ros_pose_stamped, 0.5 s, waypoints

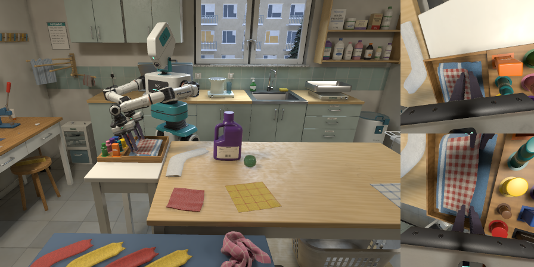R 404 76 57, -18 26 -95, 54 -78 -31, 13. L 548 175 56, -18 26 -95, 53 -79 -31, 13. Base. Camera 1392 1265 681, -76 -54 -37, -58 81 0
right_pose: {position: {x: 0.4043, y: 0.0762, z: 0.0567}, orientation: {x: -0.943, y: -0.293, z: 0.048, w: 0.151}}
right_gripper: {position: 0.0131}
left_pose: {position: {x: 0.5482, y: 0.1753, z: 0.0556}, orientation: {x: -0.944, y: -0.289, z: 0.046, w: 0.152}}
left_gripper: {position: 0.0131}
base: {forward: 0.0000, left: 0.0000, turn_left: 0.000}

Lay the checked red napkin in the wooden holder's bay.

right_pose: {position: {x: 0.4119, y: 0.0641, z: 0.0775}, orientation: {x: -0.950, y: -0.299, z: 0.026, w: 0.084}}
left_pose: {position: {x: 0.5563, y: 0.1638, z: 0.0774}, orientation: {x: -0.953, y: -0.291, z: 0.023, w: 0.085}}
